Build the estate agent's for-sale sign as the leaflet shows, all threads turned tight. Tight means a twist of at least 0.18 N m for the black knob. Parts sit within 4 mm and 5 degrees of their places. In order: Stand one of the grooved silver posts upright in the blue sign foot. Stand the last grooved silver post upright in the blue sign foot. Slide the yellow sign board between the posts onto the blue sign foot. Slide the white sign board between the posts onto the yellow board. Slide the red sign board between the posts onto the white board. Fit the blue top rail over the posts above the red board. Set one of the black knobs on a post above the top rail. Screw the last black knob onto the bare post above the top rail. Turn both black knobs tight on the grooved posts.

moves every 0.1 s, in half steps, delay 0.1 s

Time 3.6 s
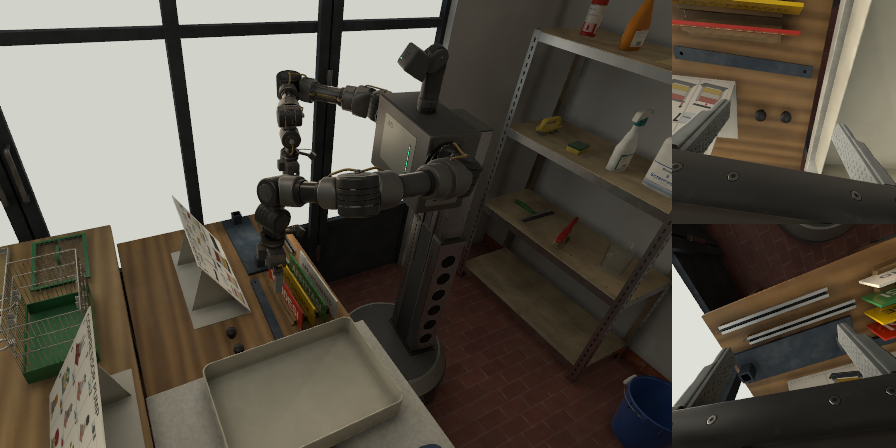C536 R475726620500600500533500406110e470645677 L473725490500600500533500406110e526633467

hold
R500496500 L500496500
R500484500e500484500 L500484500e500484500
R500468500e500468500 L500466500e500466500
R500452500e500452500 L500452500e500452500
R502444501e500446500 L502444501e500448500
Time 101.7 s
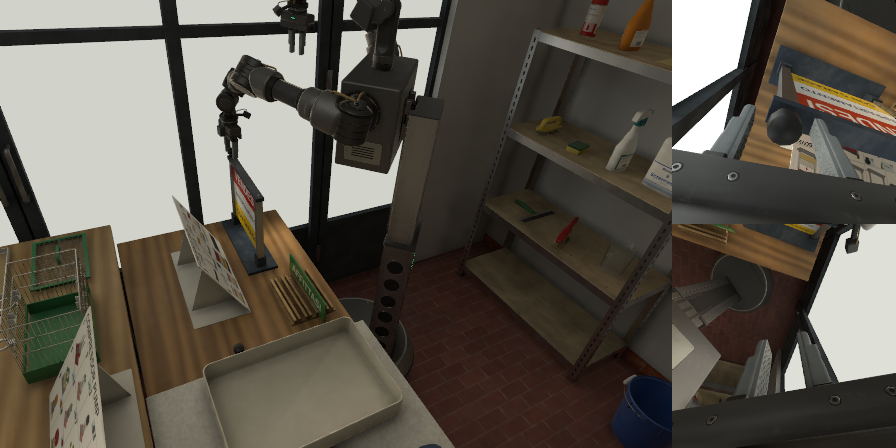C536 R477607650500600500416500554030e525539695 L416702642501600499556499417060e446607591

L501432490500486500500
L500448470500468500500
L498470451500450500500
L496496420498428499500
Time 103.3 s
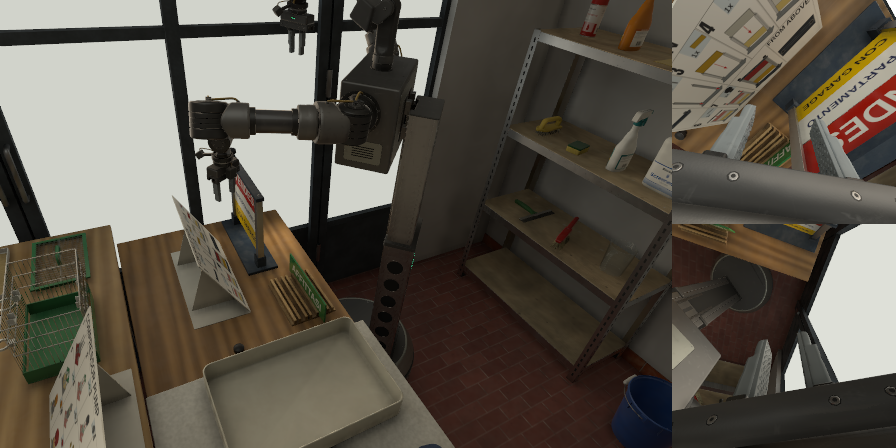C536 R477607650500600500416500554030e525539695 L424712572499600501544500590060e430618518

L546548383497398501500e537532398
L545548382497398501500e544534403
L545548382497398501500
L543548380497396501500
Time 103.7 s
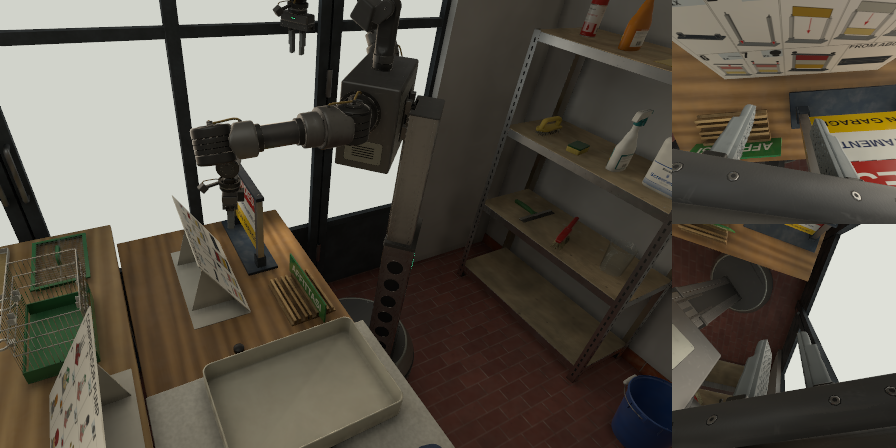C536 R478607650500600500416500554030e525539695 L433722549498600498475501597060e438625497

L543550381497398501500
L538552382498398499500
L533552385498398499500
L529554383500398500500
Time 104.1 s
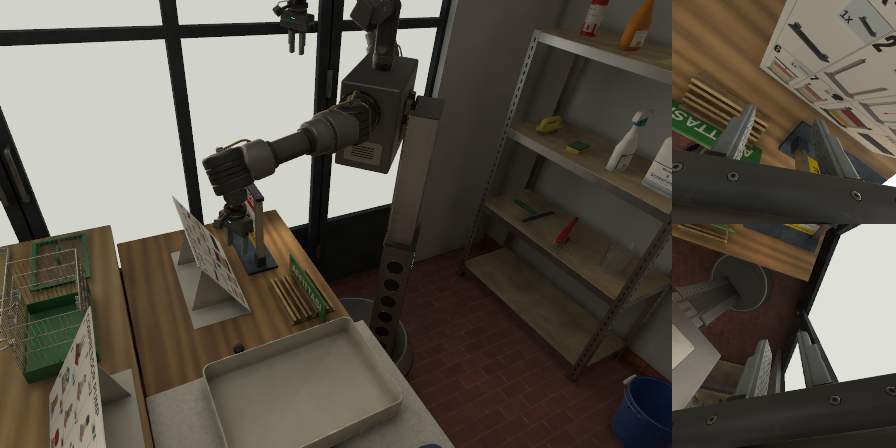C536 R478607650500600500416500554030e525539695 L442733522500600495413502549060e455632473

L525554384502398501500
L519558384502398501500
L514562386501400503500
L511568388501398503500
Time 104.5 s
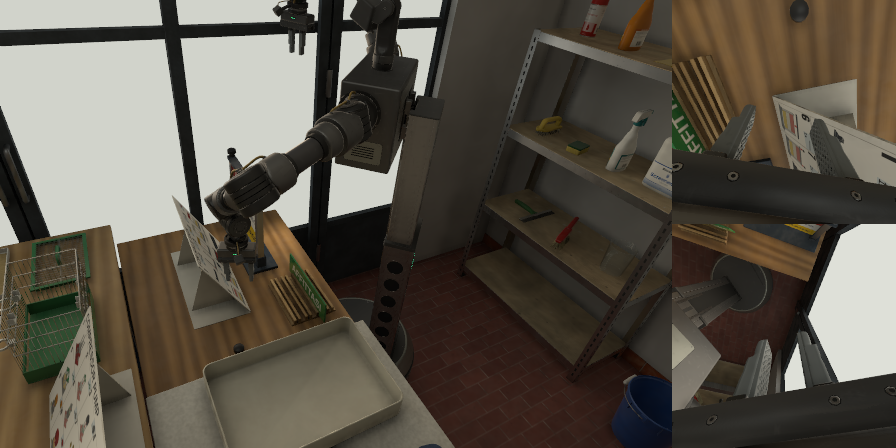C536 R478607650500600500416500554030e525539695 L446743502503600497401502489060e466634463

L507572393502400505500
L502580401502406505500e515520494
L500586413501416504500e499534508
L499576442501438504500
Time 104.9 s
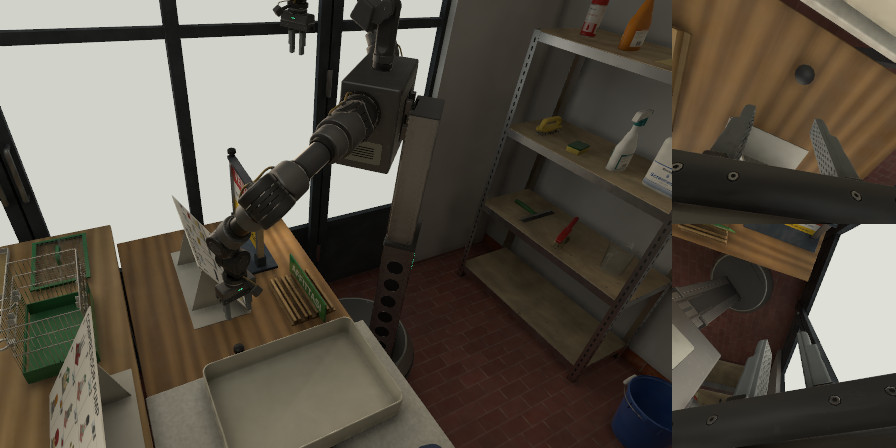C536 R478607650500600500416500554030e525539695 L448758480502600500431501428060e474637459

L500562468499460502500
L499534489499482502500
hold
L502500501
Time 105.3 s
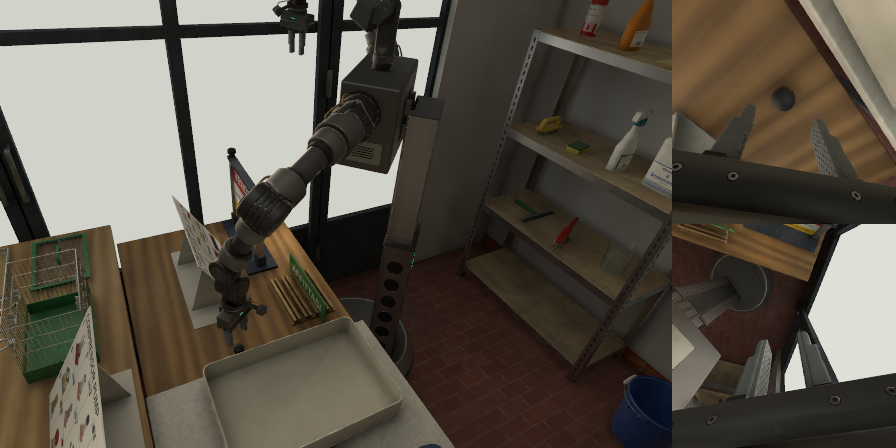C536 R477607650500600500416500554030e525539695 L447771472500600500457500410060e472644462

hold
hold
L501526503
L501552503501500498500
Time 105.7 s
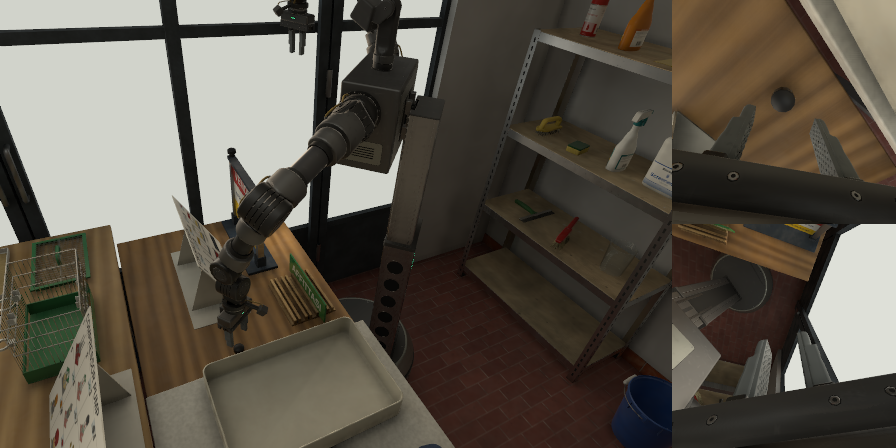C536 R478607650500600500416500554030e525539695 L447771472500600500457500410060e472646462

L501570503
L499568502
L501558503
L502540501
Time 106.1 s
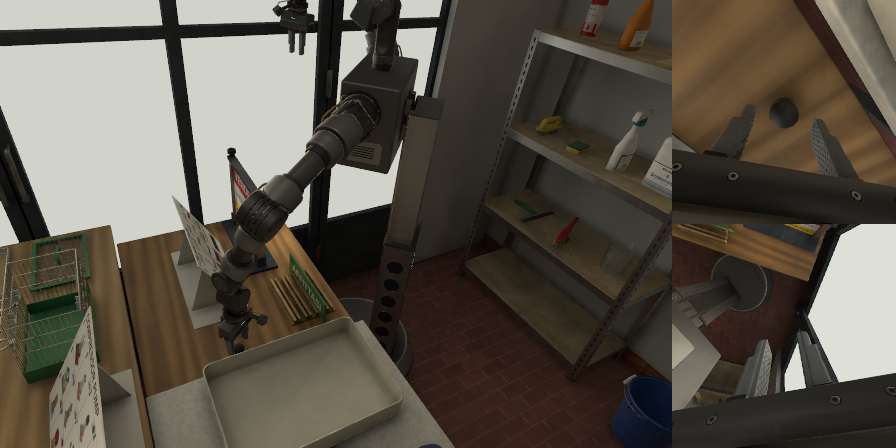C536 R477607650500600500416500554030e525539695 L447784472501600500457501410060e469657469

L502522501
hold
hold
L500498500500500500460
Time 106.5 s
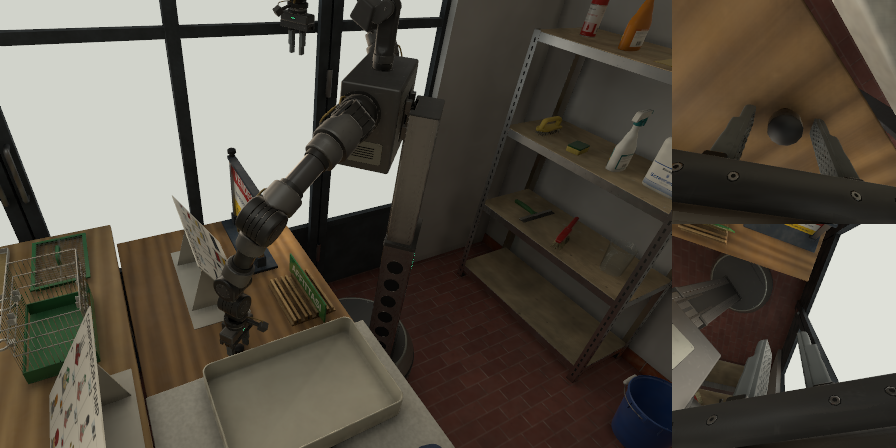C536 R478606650500600500416500554030e525539695 L448789472501600500457500410060e469660471

L500500500500500500460
L500500500500500500460
L500500500500500500460
L500498500500500500466
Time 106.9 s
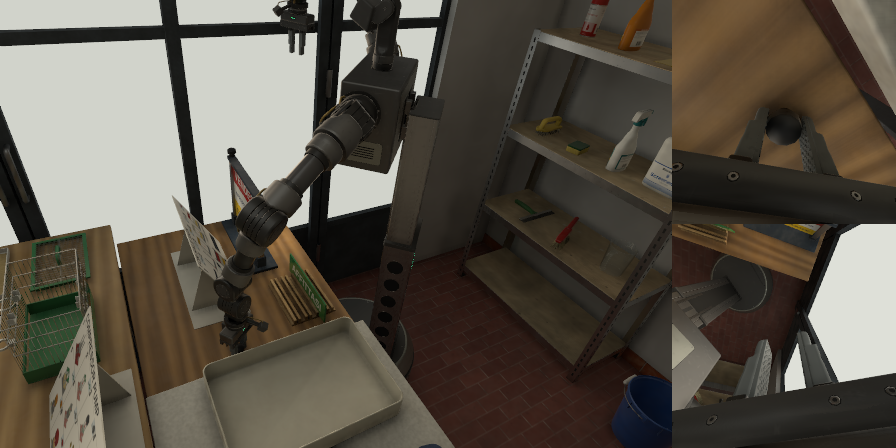C536 R478607650500600500416500554030e525539695 L448789472501600500457500410032e469660471

hold
hold
L500500500
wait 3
R485524499504486501500 L500472500e498472487
R467552497505472504530 L501440503e502444469
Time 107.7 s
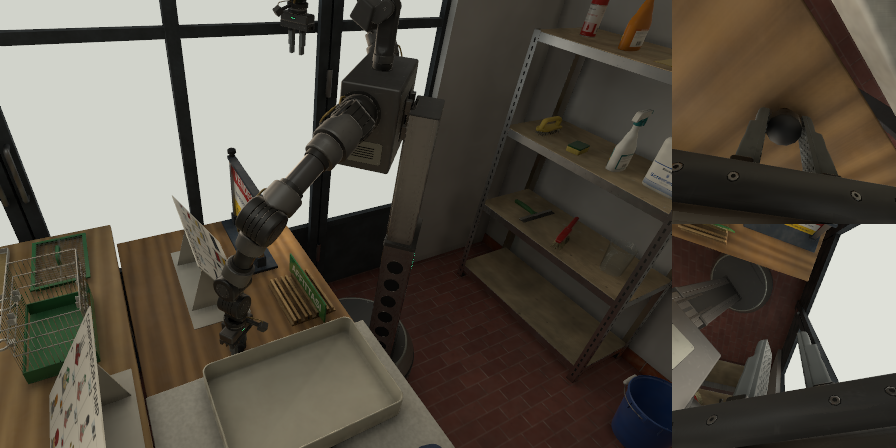C536 R477608650500600501414499551030e524539695 L448787472501600500457500410032e469658470

R445584494509460505500 L501412515498504499500e505424460
R430602493510452508500 L502402537495510496500
R422614494512448508500 L503400565494518494500
R417614495510446508500e421544471 L506404589492524491500
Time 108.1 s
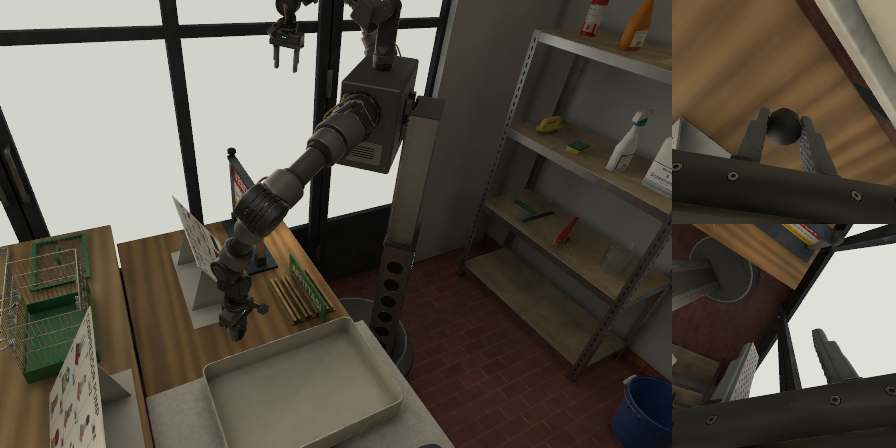C536 R466624649495600506404494526060e515544692 L448771477501600498453499412032e470647464

R417612497508446507500 L509414603493526489500
R413612496508444507500 L508418613495526490500
R411610495504446506500 L509422615501524492500
R410606492501450503500 L512422614505520491500
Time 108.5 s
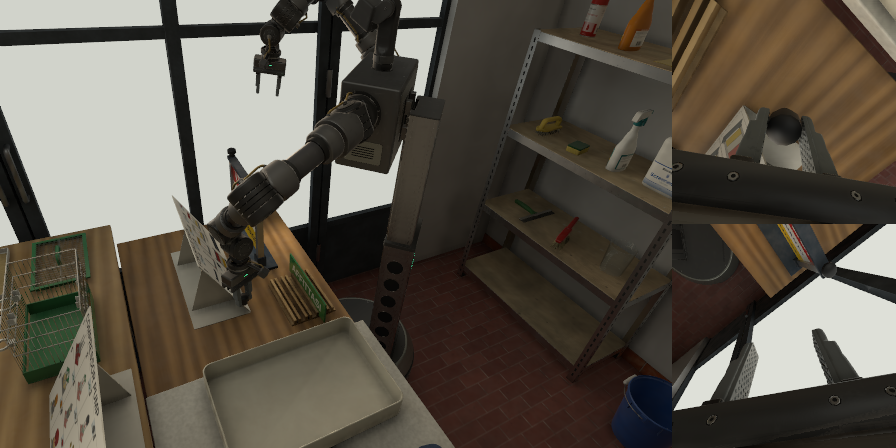C536 R449646648488599509401490489060e499554687 L450753497506600494439499421032e467639464

R406604489499452497500 L514420613507518492500e455480533
R406602485498454493500 L514416615509516492500e452476536
R407602483496460488500 L512414612511514493500e452476541
R413604483494464485500 L509414609510512495500e451474545
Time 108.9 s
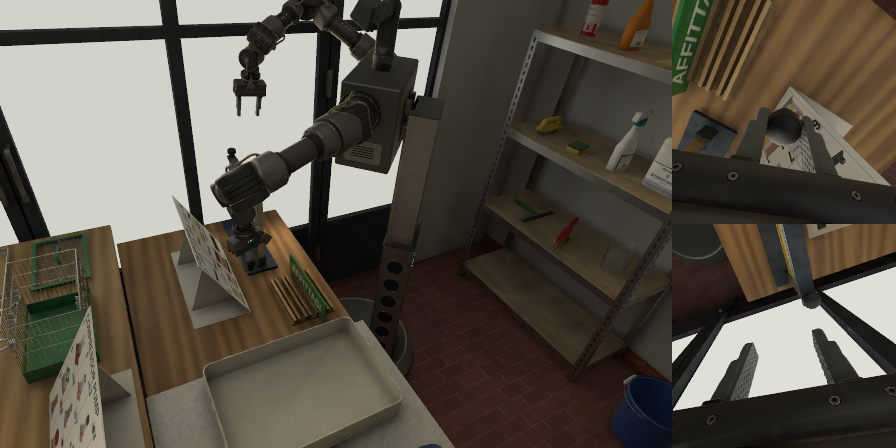C536 R429670645491600504411494455060e480574678 L453735522510599499429507430032e457634472

R425608483494470485500 L506412606509510499500e446468553
R441608486495476490500 L504410607506508500500e440462564
R465594492498484495500 L502408604504506501500e434442581
R484570499499492497500 L502406606501506503500
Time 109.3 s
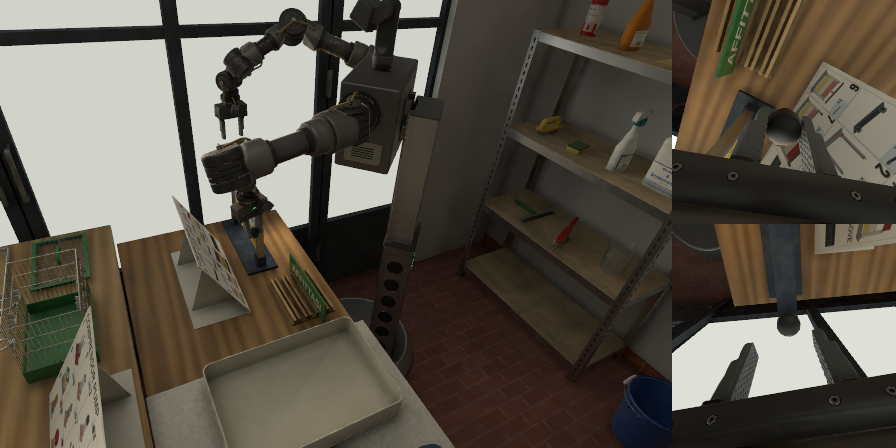C536 R417689642500600500419500441060e472589669 L453719540510599503425510434032e448629480

R497540501 L500406606500508506500e437408611
L497410601497508508500e447388624
L494416593497506509500e463392621
L494430585497504509500e477418611
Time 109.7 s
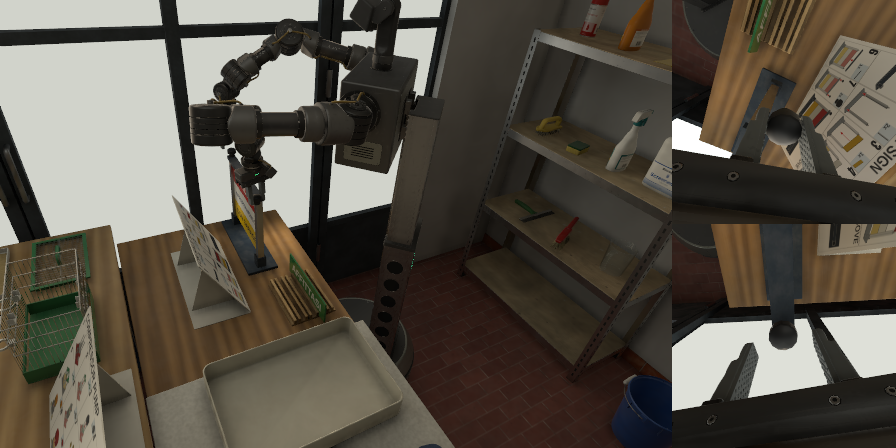C536 R416696642500600500420500440060e470597666 L452701560506600502422506438032e436612502

R500500500 L496456568497504508500e485454586
L495480547498504506500
L495504526
L499518510
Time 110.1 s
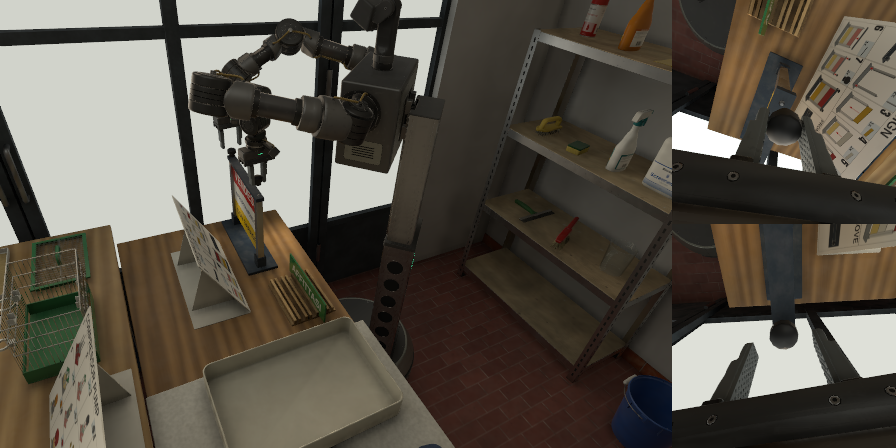C536 R416696642500600500420500440060e470597666 L452693573501600500420500440032e432600520

hold
L501508498
L500500500
hold
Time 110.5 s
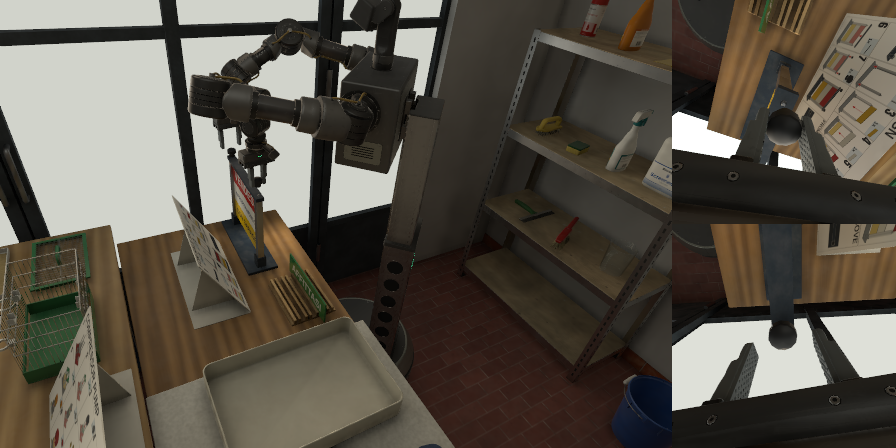C536 R416696642500600500420500440060e470597666 L451696573501600500420500440032e431602522

hold
L500500500
hold
R499500502
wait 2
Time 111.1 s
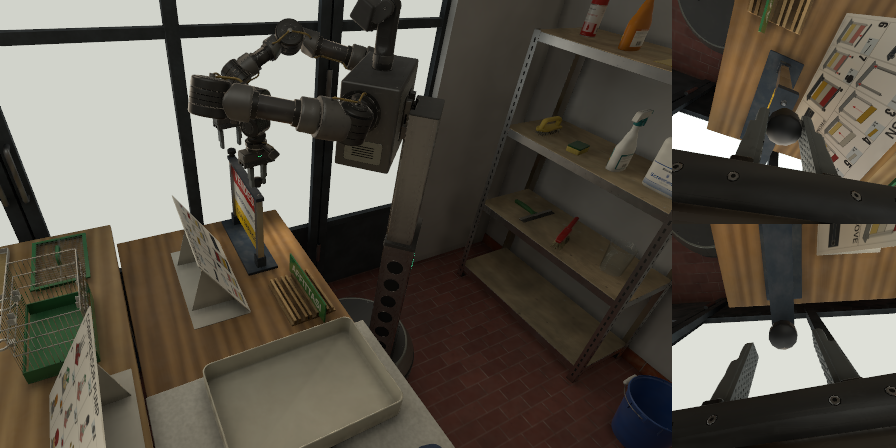C536 R416696642500600500420500440060e470597666 L451696573501600500420500440032e431602522

hold
R501518498500500500491 L502514501
R503536499e492534504 L503526499499500502500
R503546499 L503532499
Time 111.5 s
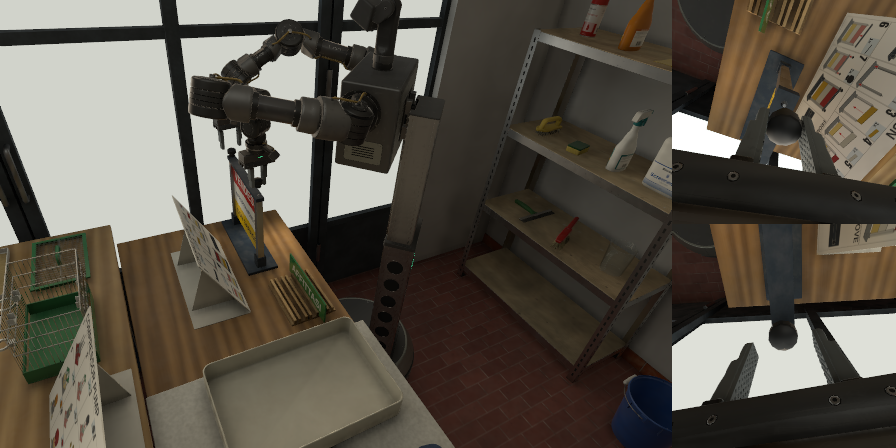C536 R416698642500600500420500440060e469598666 L452697573500600500420500440032e431603522

R500542500500500500472 L500528500
R502528501 L499524502
R502510501500508500500 L502518501
R502506501500550500500 L502514501
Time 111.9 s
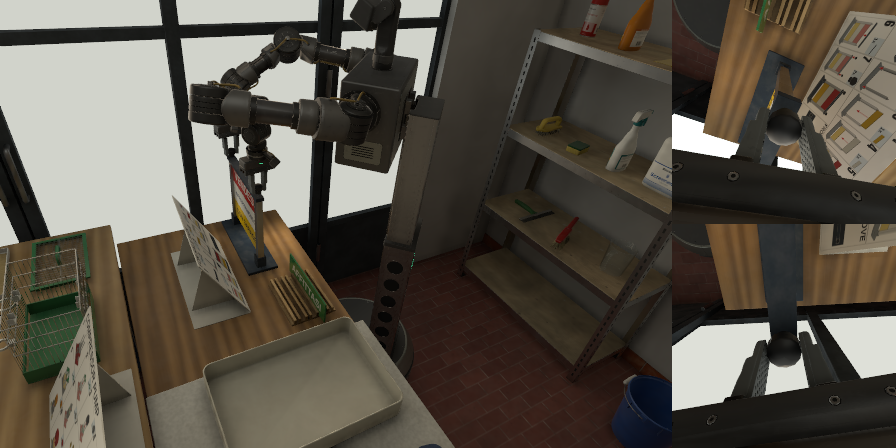C536 R416704642500600500420500440033e468604666 L452703573500600500420500440032e430608523

R500506500500596500500e496536518 L500510500
R499506502500622500493 L497508501
R499506502500630500504 L497506501500508500500
R500506500500632500500 L500504500500550500500
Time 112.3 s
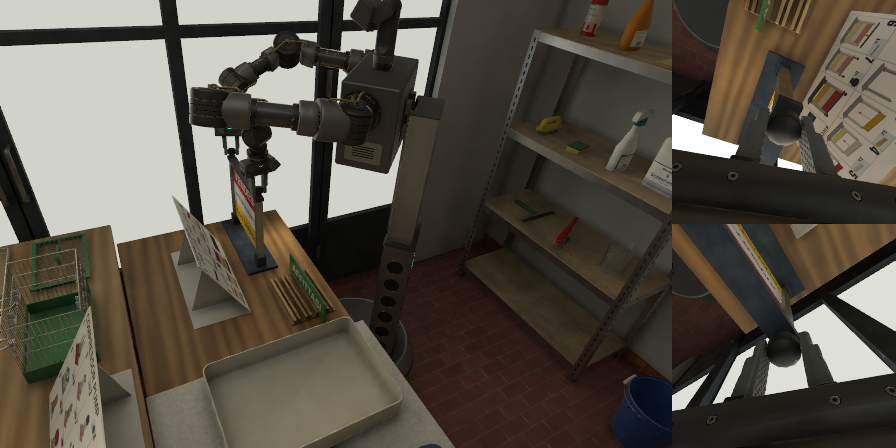C536 R417704642500600500400500499032e468609669 L452705574500600500420500441032e430610524

R501506498500632500500 L501504498500596500500e501496504
R500506500500630500500 L498504499500622500500
R499506502498630499500e502520507 L497504501498628499500
R499506502498630499500e500510506 L498504499498630499500
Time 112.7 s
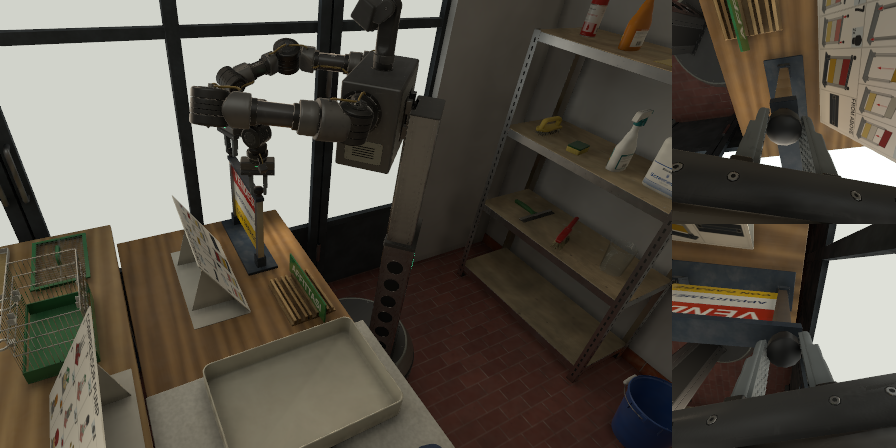C536 R417704642500600500437500577033e467615670 L452705573500600500400500500032e430609524

R500506500500630500500e499504502 L498504499500630500500
R500506500500630500500e499504502 L498504499500630500500
R500506500500630500500e499504502 L500504500500630500500
R500506500498630499500e501502503 L500504500500630500500
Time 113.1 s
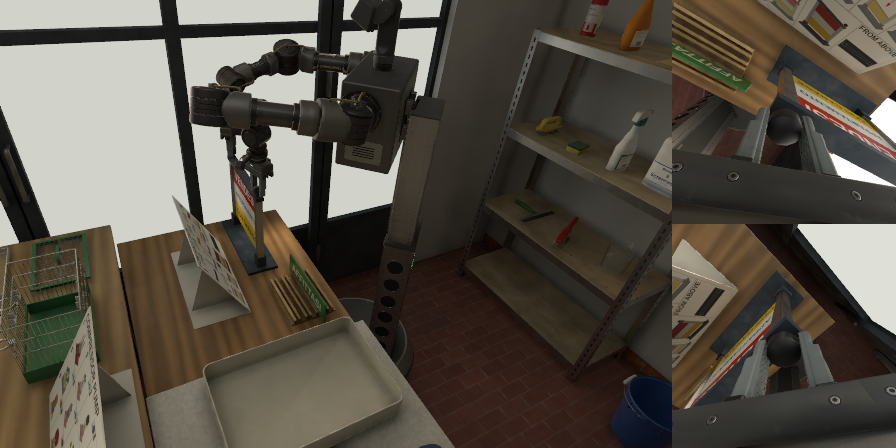C536 R417704642499600500520500598033e467616671 L452705573500600500437500578032e430610524

R500506500498630499500e502500501 L499504502500630500500
R500506500498630499500e502504501 L499504502500630500500
R500506500498630499500e501506498 L500502500500630500500
R498506499498630499500e502502501 L498504499501630498500
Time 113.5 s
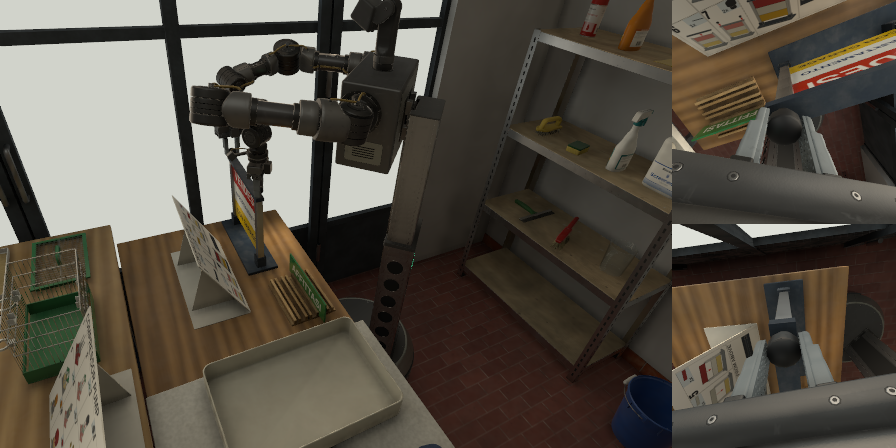C536 R417704642500600500589500546033e467616671 L452705573500600499522501598032e430610524

R498506499500630500500e501498496 L497504501501628498500
R500506500500632500500e502506501 L500504500500630500500
R499506502500630500500e499504504 L500504500500628500500
R497506501498632499500e502502501 L499504502499630497500
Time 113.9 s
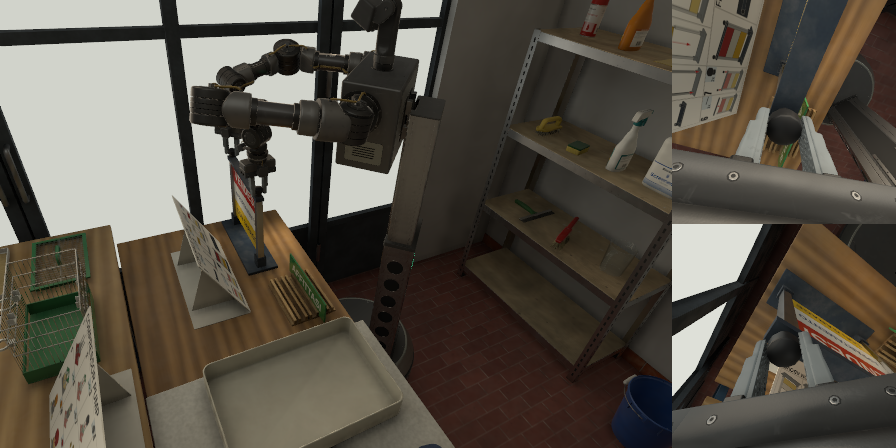C536 R417704642500600500592500460033e467616671 L452705573499600500589501545032e430610524

R498506499498630499500e499502502 L499504502499630497500
R500506500500630500500e500504500 L500504500500630500500
R500506500501622498500 L500504500501630498500
R500506500501580498500 L500504500499630497500
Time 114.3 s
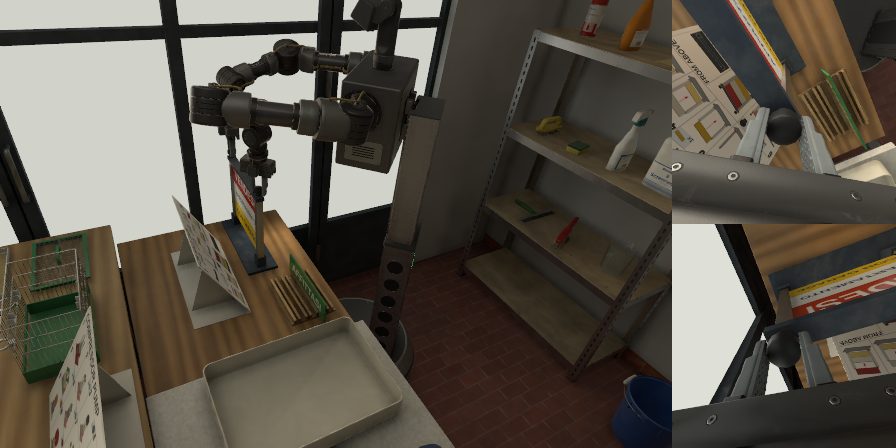C536 R417704642500600500527500404033e467616671 L452705574499600500591500459032e430610524

R500506500500534500500 L500504500498630499500
R499506502500508500500 L500504500498628499500e498500499
Re500496500 L498504499499620497500
L498504499499580497500
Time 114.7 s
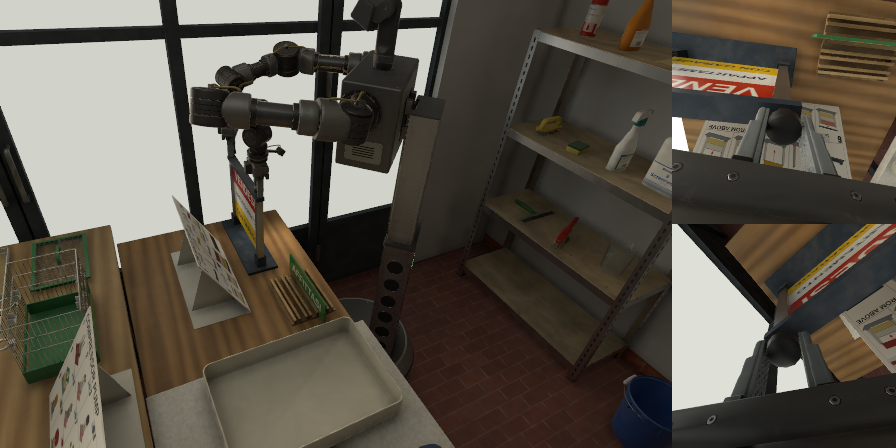C536 R417704642500600500501500400033e467618671 L452705574500600500516500401032e430610524

hold
hold
L500504500500500500500
hold
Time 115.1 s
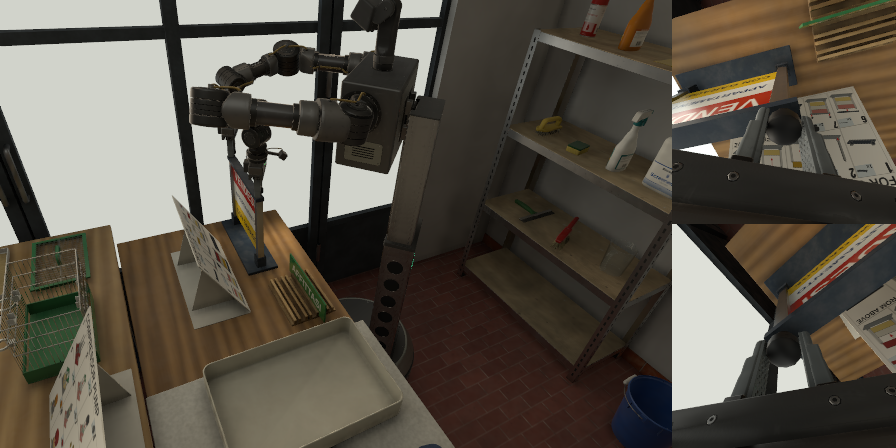C536 R417704642500600500501500400033e467617671 L452705574500600500501500400032e430610524

hold
hold
R500506500500500500511 L498504499498500499511
hold
hold
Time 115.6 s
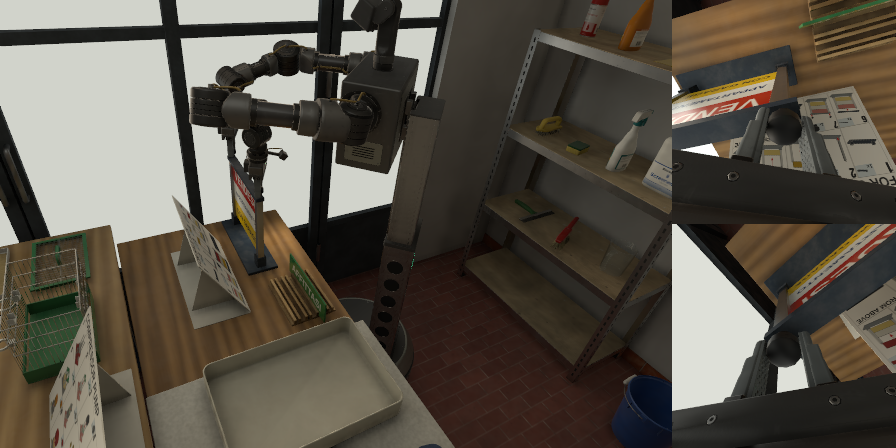C536 R417704642500600500501500400033e467617671 L452705574500600500500500400032e430610524

L501504498500498500500
R500498500
hold
R502498501500472500500 L500498500500472500500
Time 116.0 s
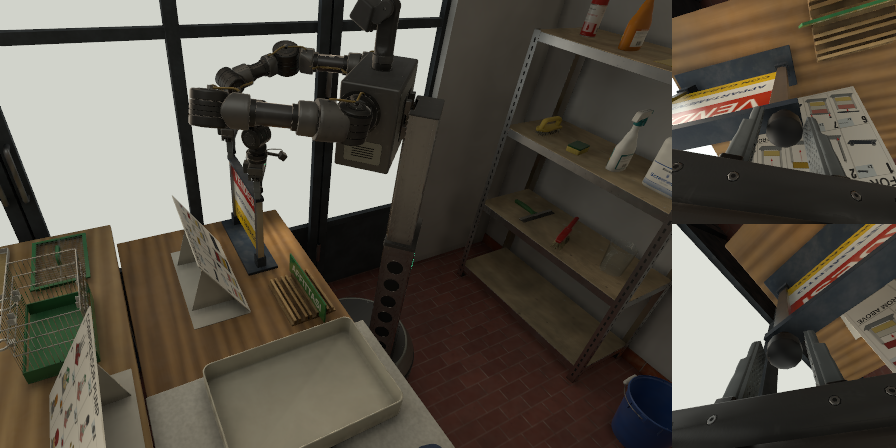C536 R416705642500600500501500400044e467617671 L452706573500600500501500400043e430610524

R500500500500426500500 L497498501498426499500
R498500499500388500500 L497498501498388499500e499494502
R500500500500374500500 L500500500500374500500
R500498500500370500500 L500500500500370500500
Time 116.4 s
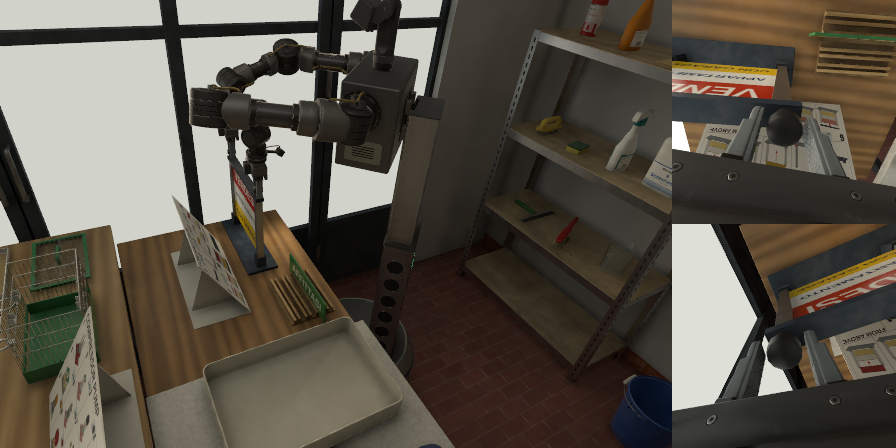C536 R416705642500600500542500409044e467615670 L451705573501600499542499409043e430610524

R502500501500370500500 L503500499500370500500
R500498500500372500500e502484494 L500498500499372502500e499498502
R500500500500370500500e501492498 L500500500499370502500
R500500500500370500500e500498500 L499500502499370502500
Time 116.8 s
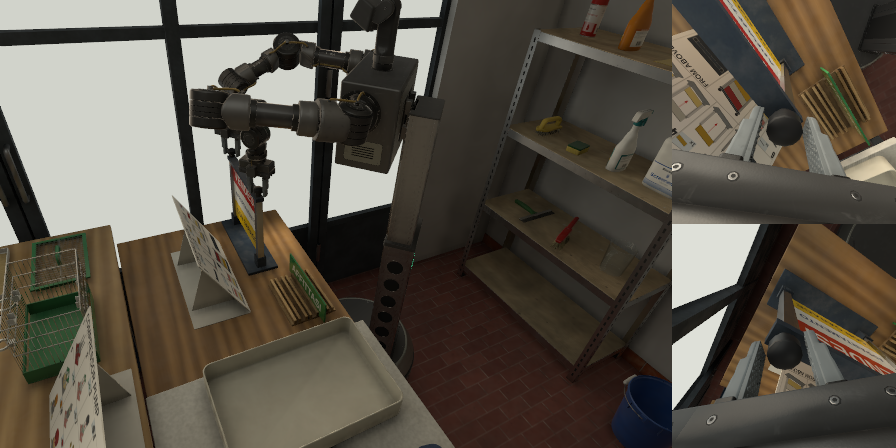C536 R417705642500600500597500476044e468610669 L452705573501600500597499475043e430611523

R502502501500372500500e500498500 L502500501500372500500
R500500500500372500500e500498500 L502500501500370500500
R500500500499372502500e501500504 L501500498500372500500
R500498500499370502500e501500504 L500500500499372502500
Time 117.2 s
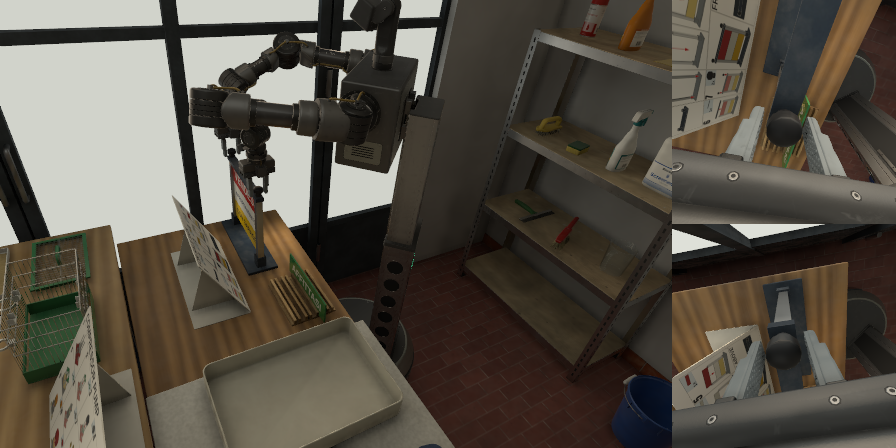C536 R417705642500600500580500561044e468610669 L451705573501600500580500560043e430610523

R500500500500370500500e500500500 L500500500497370501500
R500500500500372500500e499502496 L501500503498372499500
R500500500500370500500e500500500 L500500500500370500500
R500500500500370500500e499504502 L500500500499370502500
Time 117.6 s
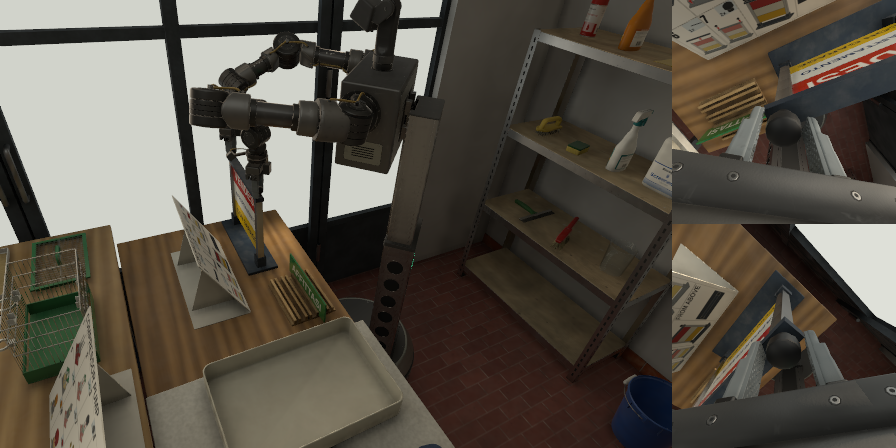C536 R417705642500600500503500600044e468610669 L452705573501600499504501600043e430610524

R500500500500372500500e499504502 L501500498499370502500
R502500501500372500500e500498500 L502500501500370500500
R502500501499372502500e501496498 L502500501500372500500
R500500500499372502500e501494498 L500500500500372500500
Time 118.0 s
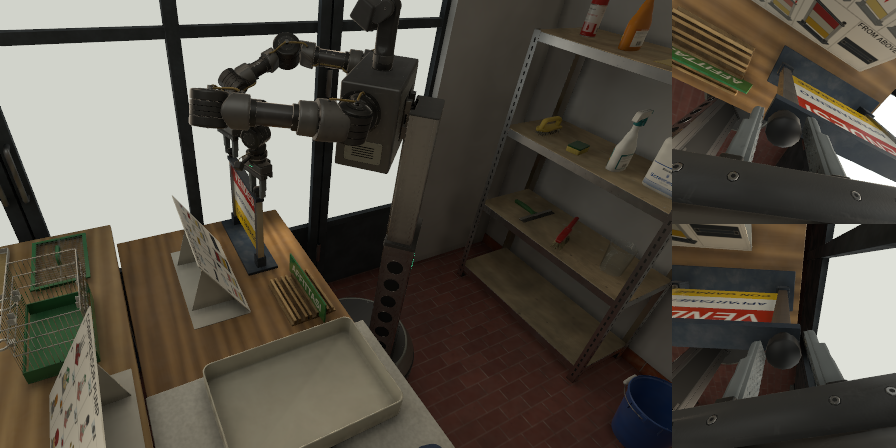C536 R417705642500600500424500565044e468610669 L452706573500600500424500565043e430610523

R500500500500372500500e500498500 L500500500500372500500
R500500500500370500500e500498500 L500500500500370500500
R500500500500370500500 L500500500498372499500
R500500500500398500483 L500500500498398499483
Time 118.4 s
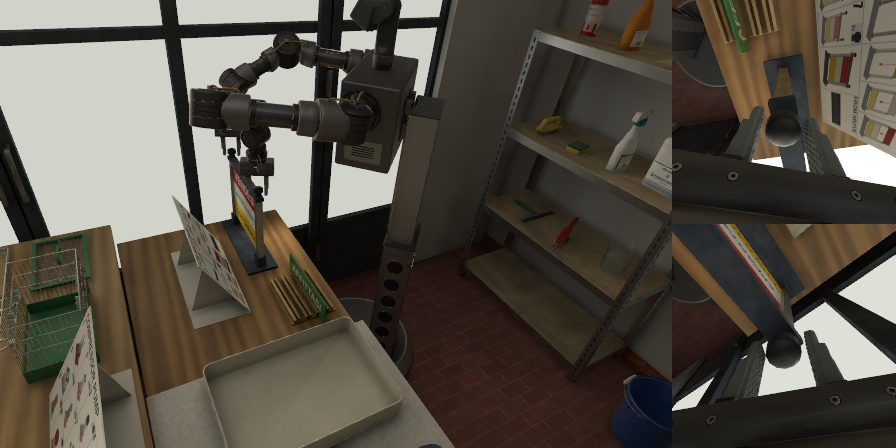C536 R417705642500600500402500482044e468609669 L451705573500600500402500482043e430611523

R502498501500444500500 L502498501500444500500
hold
L500500500
hold
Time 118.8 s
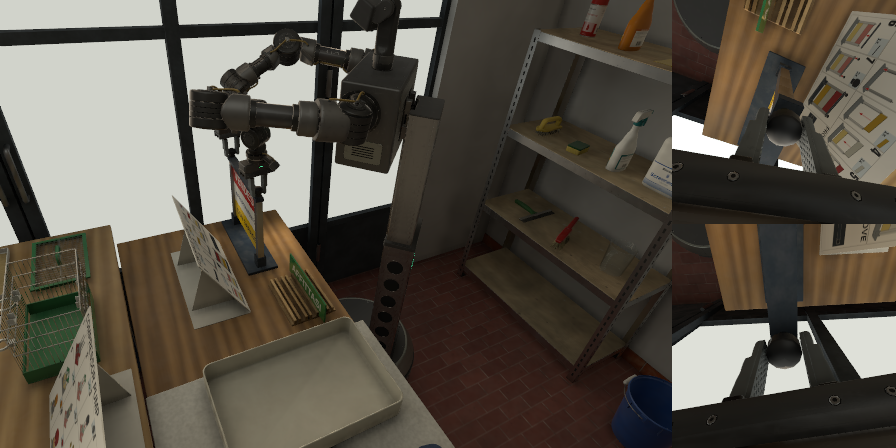C536 R417705642500600500420500440033e468607668 L452705573501600500420500440032e430611523

L500500500500500500493
R500500500500526500493 L500500500500526500504
R500500500500574500504 L500500500500574500500e501496504
R500500500500612500500 L500500500500614500500
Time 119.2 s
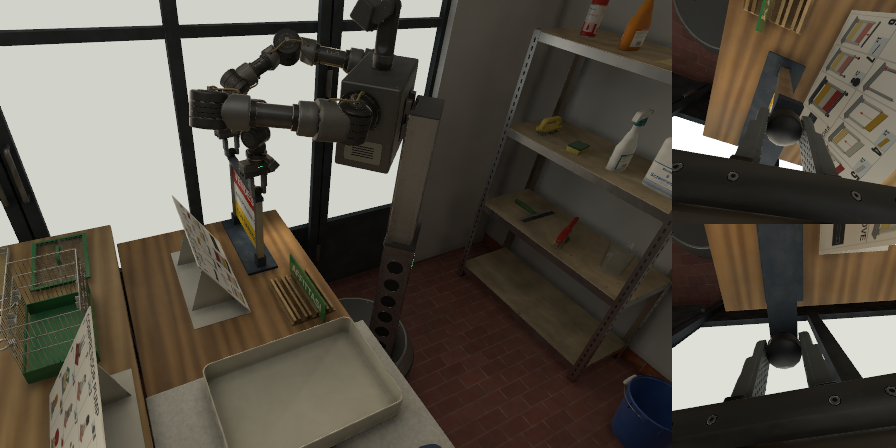C536 R417705642500600500414500449032e468608668 L451705573501600500413501450032e430611523

R500500500500626500500 L502500501500626500500
R500500500500630500500 L502500501500628500500e498498499
R500500500500630500500 L500500500500630500500
R500500500500630500500 L500500500501632498500
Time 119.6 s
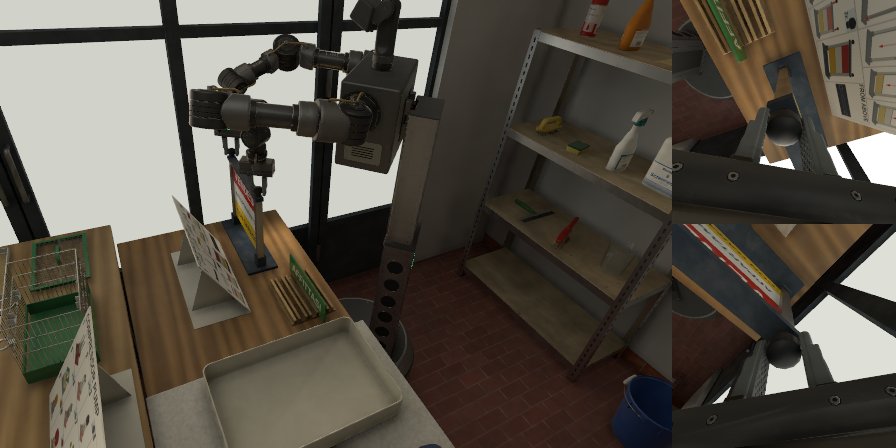C536 R417705642500600500402500522033e467613670 L452705573500600499402501522032e430611524

R500500500500628500500e499520504 L500500500501630498500e500496500
R500500500500630500500e500506500 L501500498501630498500
R500500500500630500500e501500498 L501500498500630500500
R500500500500630500500e500502500 L502500501500630500500
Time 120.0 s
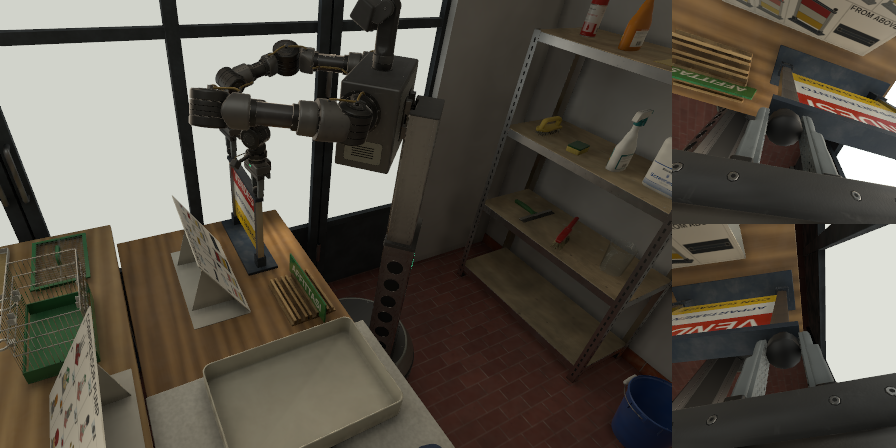C536 R416705642500600500456500590033e467617671 L451706573501600500456501590032e430610524

R500500500500628500500e497502503 L502500501500630500500
R500500500500630500500e500500500 L500500500501630498500
R500500500500630500500e497498501 L500500500501628498500
R500500500500630500500e497498503 L500500500500628500500
